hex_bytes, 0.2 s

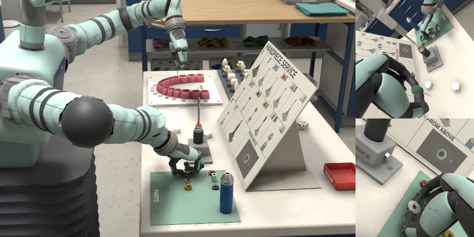R 23 642 1092, 1 98 21, 100 -2 6, 7, tips 15 24 90, 15 52 92, 5 37 56. L 2 458 1411, 0 100 0, -40 0 92, 4, tips 15 -27 90, 16 -48 92, 5 -38 54. Base. Camera 642, 0 40 91, 100 0 0

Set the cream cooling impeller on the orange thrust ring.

822801763800800800FFF800800800800800800800800800800800800800800800FFF800800800800800800800800800800800800
